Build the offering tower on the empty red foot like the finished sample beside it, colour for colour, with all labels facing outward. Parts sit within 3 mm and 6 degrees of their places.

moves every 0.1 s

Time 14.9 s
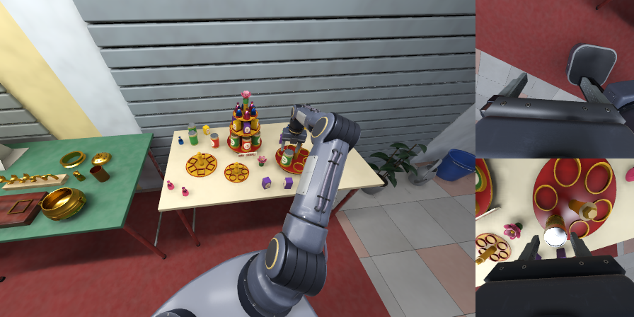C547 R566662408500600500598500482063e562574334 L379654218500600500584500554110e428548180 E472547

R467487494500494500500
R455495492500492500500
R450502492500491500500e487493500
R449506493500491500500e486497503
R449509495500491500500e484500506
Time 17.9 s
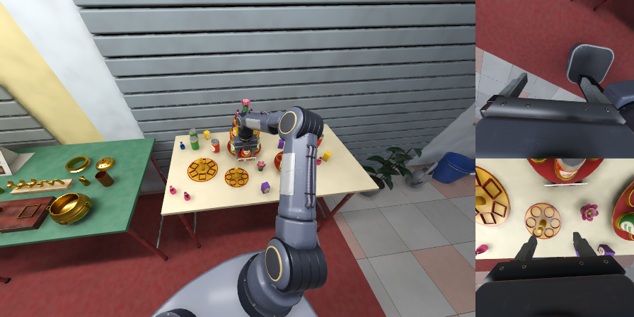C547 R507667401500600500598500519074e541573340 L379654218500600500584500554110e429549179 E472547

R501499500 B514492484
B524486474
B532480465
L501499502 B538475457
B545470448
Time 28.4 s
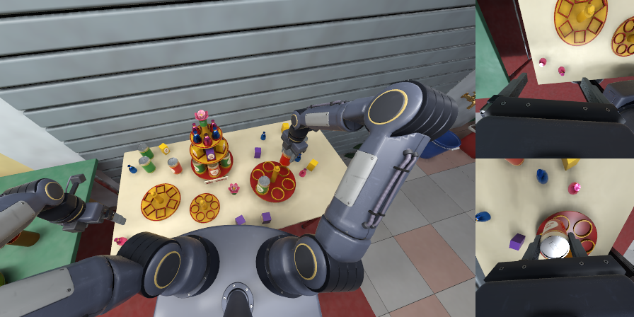C556 R556667357500600500542500409053e572554303 L389650277500600500600500508110e415545219 E500556

R502515486500516500500
R501515491500511500500
R500514496500507500500
R500514498
R500514499
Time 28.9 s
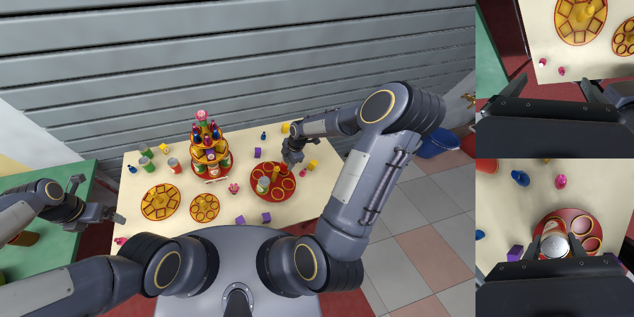C556 R557675353500600500524500403053e570556306 L389650277500600500600500508110e415545219 E500556

R501513499
R501510499
R501505499
hold
hold
R500499499500500500510
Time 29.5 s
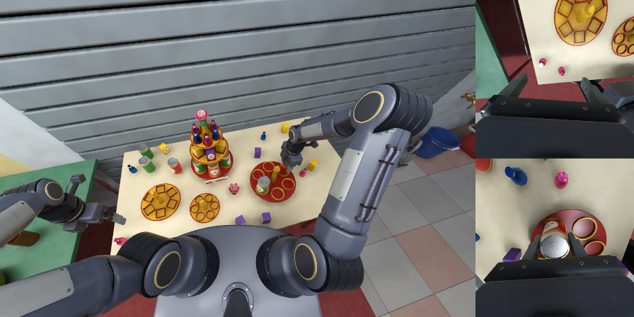C556 R557680353500600500524500403053e570559308 L389650277500600500600500508110e415545219 E500556

hold
hold
hold
hold
hold
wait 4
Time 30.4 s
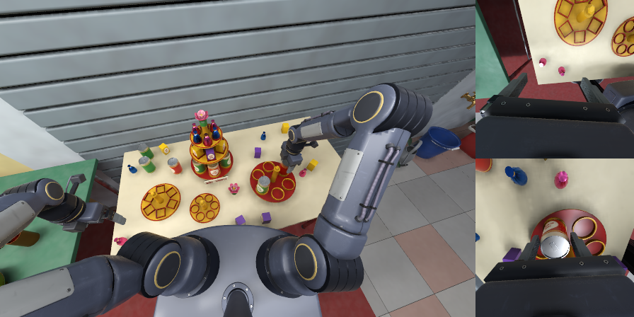C556 R557680353500600500524500403063e570559308 L389650277500600500600500508110e415545219 E500556

R501496499
R501491499
R501482500
R501472500500499500500
R505471506501497500500
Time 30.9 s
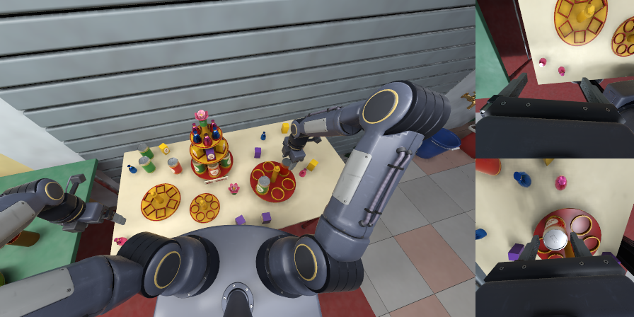C556 R557671354500600500525500403063e571555304 L389650277500600500600500508110e415545219 E500556

R512476515500493500500
R521486526500490500511
R529495536500488500500
R532503542500486500500
R531508544500486500500
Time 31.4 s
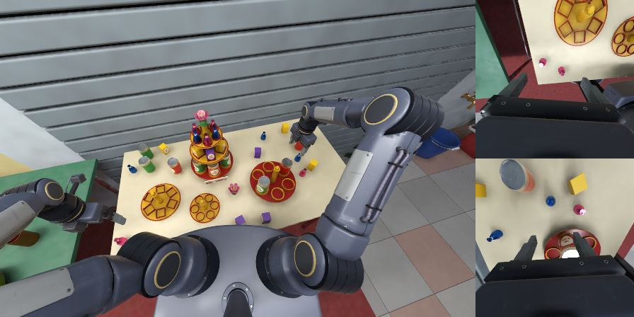C556 R570667372500600500545500411074e576560308 L389650277500600500600500508110e415545219 E500556

R530511544500486500500e514537526
R531512545501485500500
R531512543501486500500
R527510539501489500500
R521507530501493500500
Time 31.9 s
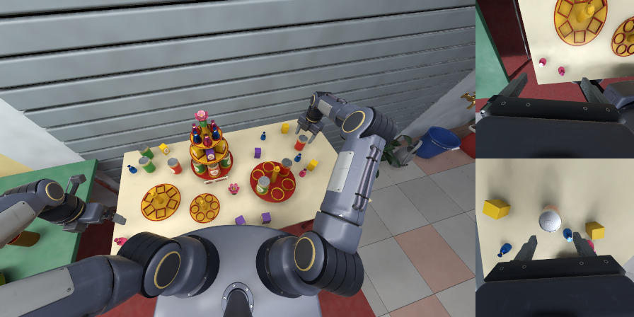C556 R585674394499600499565500424074e581583321 L389650277500600500600500508110e415545219 E500556

R514504520501497499500
R508501511501499499500
hold
hold
hold
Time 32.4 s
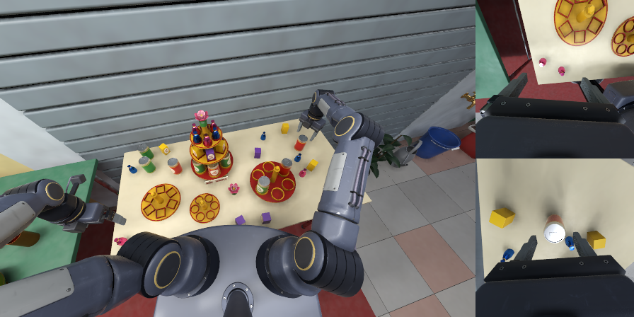C556 R587675398500600500566500425074e580590324 L389650277500600500600500508110e415545219 E500556

R500503500
R500508500
R500516499
R500521498
R500522499
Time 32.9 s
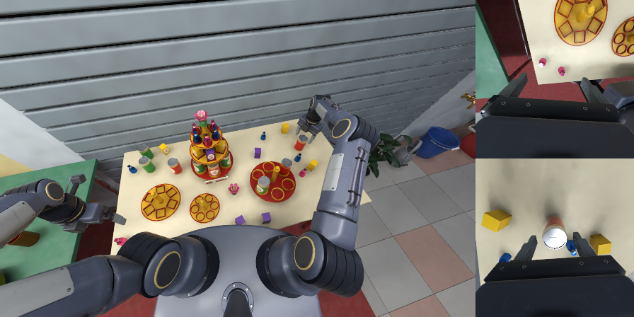C556 R587682398500600500566500425074e580594326 L389650277500600500600500508110e415545219 E500556

R500522499
R500517499
R500512499
hold
hold
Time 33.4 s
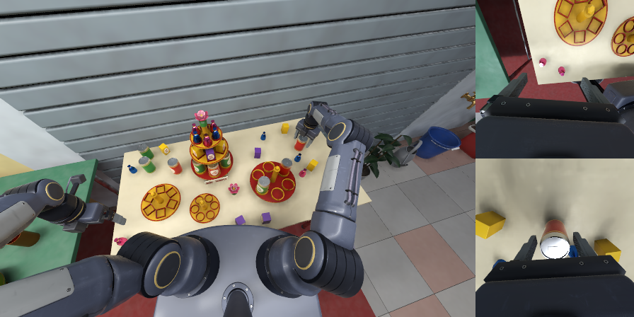C556 R587689398500600500566500425074e580598327 L389650277500600500600500508110e415545219 E500556

R500499499500500500474
hold
hold
hold
hold
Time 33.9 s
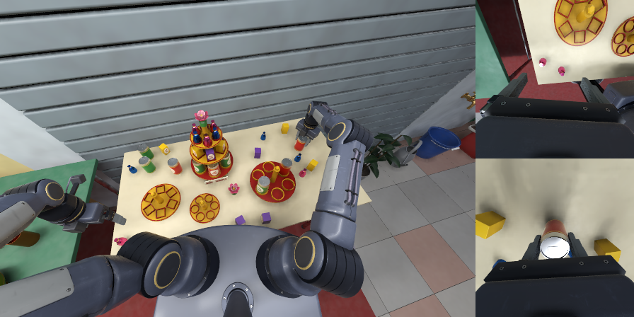C556 R587689398500600500566500425053e580599327 L389650277500600500600500508110e415545219 E500556

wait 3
R500493499
R500486499
R500475499
R500468499
R500471499
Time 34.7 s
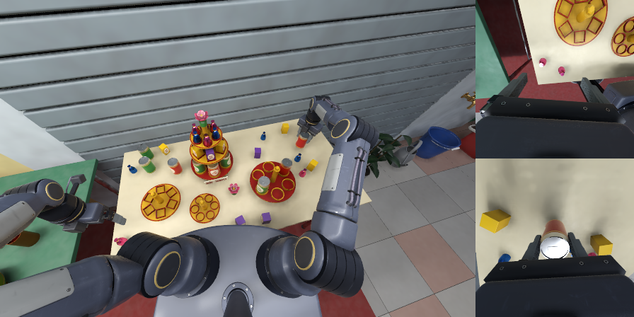C556 R587682398500600500566500425053e580593325 L389650277500600500600500508110e415545219 E500556

R500480499
R500490499
hold
hold
R499494499
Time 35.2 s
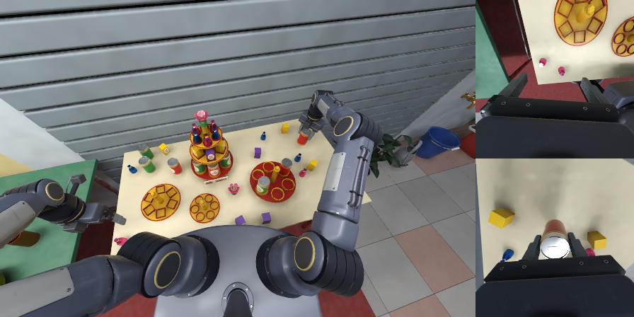C556 R587675398500600500566500425053e580590325 L389650277500600500600500508110e415545219 E500556

R496487496
R489480490
R480475483500498500500
R470475476500495500500
R463478471500492500500e497463480
